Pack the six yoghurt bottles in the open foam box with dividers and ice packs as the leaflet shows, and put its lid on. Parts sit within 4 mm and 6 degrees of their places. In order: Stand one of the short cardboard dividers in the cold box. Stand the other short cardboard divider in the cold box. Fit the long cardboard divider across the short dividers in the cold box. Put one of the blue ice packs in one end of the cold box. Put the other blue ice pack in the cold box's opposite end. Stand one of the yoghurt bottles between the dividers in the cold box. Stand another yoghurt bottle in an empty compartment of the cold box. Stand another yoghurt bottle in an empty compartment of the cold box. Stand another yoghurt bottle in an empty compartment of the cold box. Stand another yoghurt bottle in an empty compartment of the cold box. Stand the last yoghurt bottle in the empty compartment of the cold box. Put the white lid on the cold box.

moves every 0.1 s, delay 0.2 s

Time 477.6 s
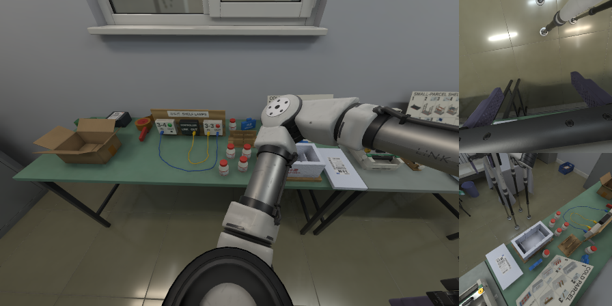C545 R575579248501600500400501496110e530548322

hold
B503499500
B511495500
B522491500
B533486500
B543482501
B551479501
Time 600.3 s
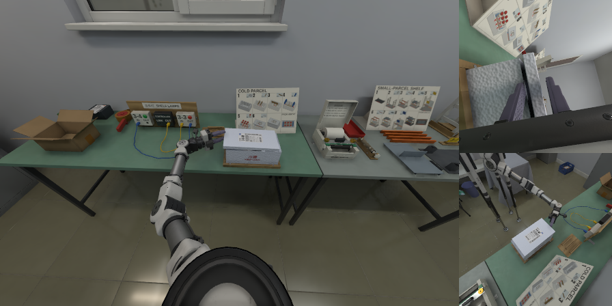C545 R490631420589497546496400500034e447624303

hold
R498500499500504502500
R495500497500506503500
R489499495500505503500
R485498493
R488493492
R495489491
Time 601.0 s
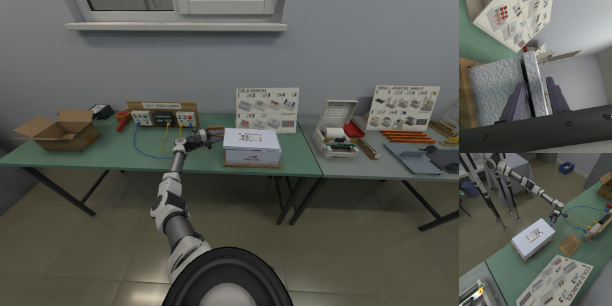C545 R488631419591500541499400501034e447620306

R504491494
R509496497
R511500499
R510501499
R510500500
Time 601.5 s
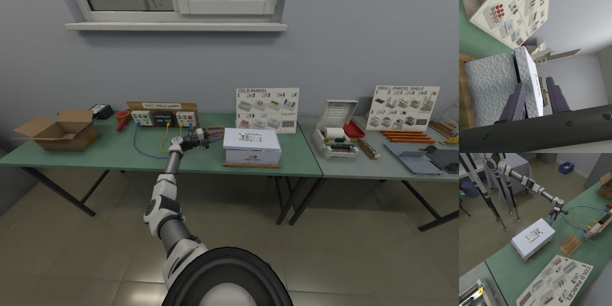C545 R487627416592500540500400500034e444621302

R508499500
R503495500500500503500
R498491500500500506500
R499487500500500509500
R506487499500500511500
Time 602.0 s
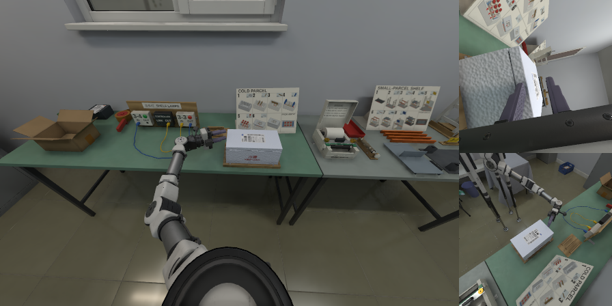C545 R491626415592502540501400501034e444622301

R511489500500500512500
R515494499500500512500
R522499499501500512500
R527503499501500513500
R524505499500500512500
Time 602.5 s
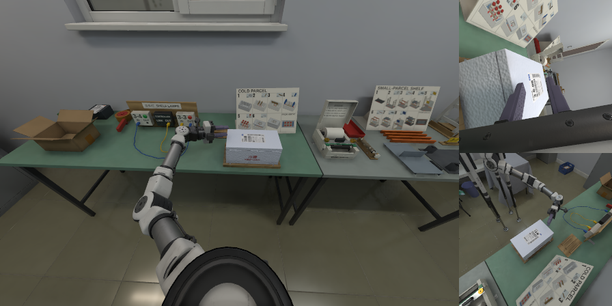C545 R495620415589519540521402501034e438614301

R516505499500500508500
R508507500500500504500
R505509500
R502509500
R502510499
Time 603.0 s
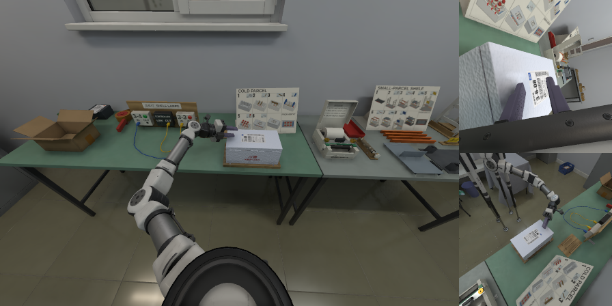C545 R505623415585534540537407500034e437610303

R502510500
hold
hold
hold
R501495500
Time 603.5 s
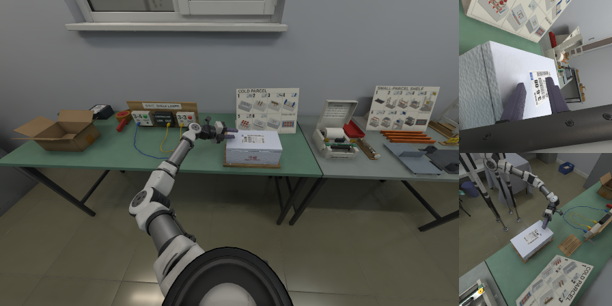C545 R505625415585533541537407499033e437611303

R497485500499501501540
R488476499500500501540
R478472498500500502540
R469471496500500503540
R465472496500500503540
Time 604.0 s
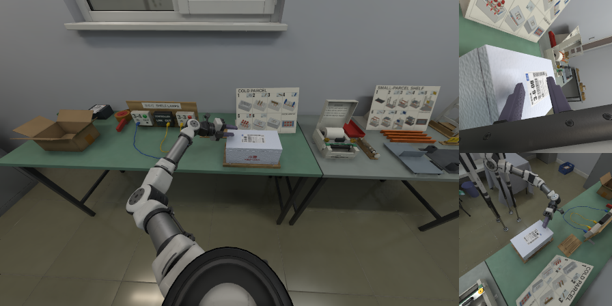C545 R503619415585535540538407500044e436607302

R465474496500500503537
R469476496500500503500
R476481497
R484488498500500501500
R492494499
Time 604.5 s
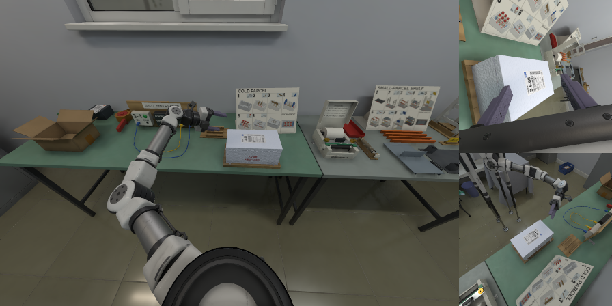C545 R486605413583539540543410500087e430597300

hold
hold
hold
hold
hold
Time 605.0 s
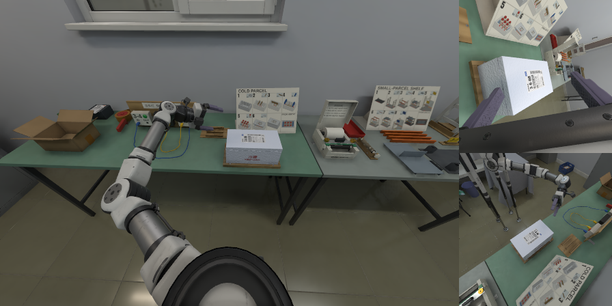C545 R482601412582540540544410500110e429595299

hold
hold
hold
hold
hold
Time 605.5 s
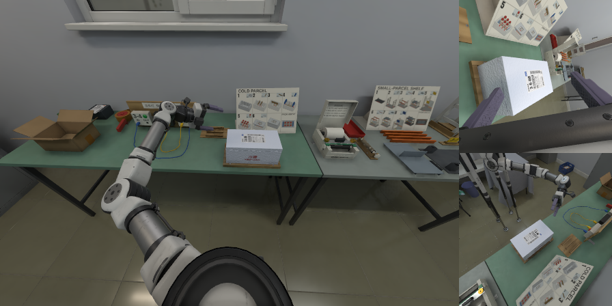C545 R482601412582540540543410500110e429595299

done
